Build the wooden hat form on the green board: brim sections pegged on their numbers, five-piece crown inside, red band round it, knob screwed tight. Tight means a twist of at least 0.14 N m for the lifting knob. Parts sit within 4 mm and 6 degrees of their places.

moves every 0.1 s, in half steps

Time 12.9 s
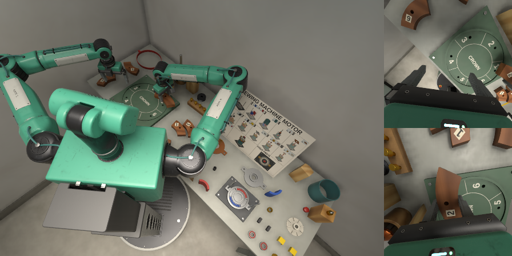C562 R469735430500600499432500427048e551657394 L404714437500600500600500492110e321652394

R426538607e400540544
R443530590e414536533
R461520567e434528522
R477512541e458514511
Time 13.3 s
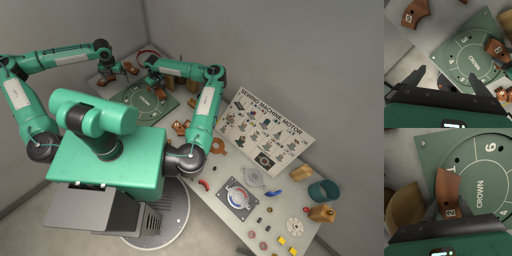C562 R456743449500600500432500427048e533664401 L403714437500600499600500492110e321652394

R491502521e477508506
R499498508
hold
hold
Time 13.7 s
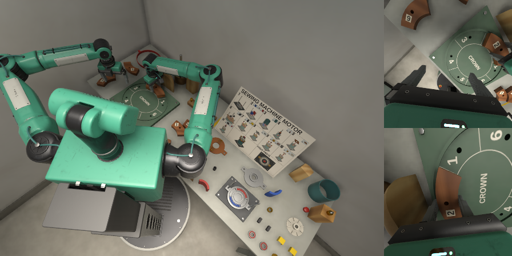C562 R454743452500600500432500427048e530665402 L404714437500600500600500492110e321652394

hold
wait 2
R504496499 L503496496
R506496499
L503496496
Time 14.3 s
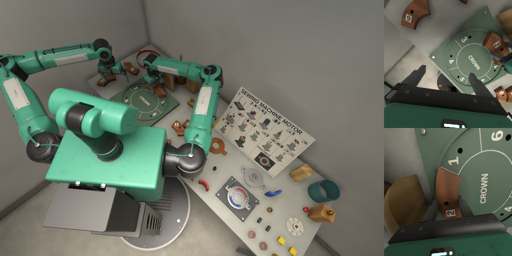C562 R455743452500600500432500427048e530665402 L404714437500600500600500492110e321652394

hold
R501498496
hold
R502500498
R502500500500502500500
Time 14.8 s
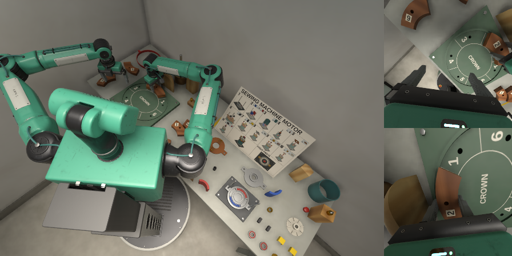C562 R455743452500600500432500427048e530665402 L404713437500600500600500492110e321652394

R502504500
R500506498
R502508498
R502508498
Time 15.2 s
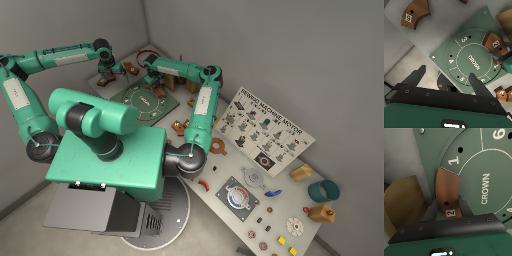C562 R455745452500600500431500428048e530666402 L404714437500600500600500492110e321652394

R502508498
R500508498
R500508498
R502508498
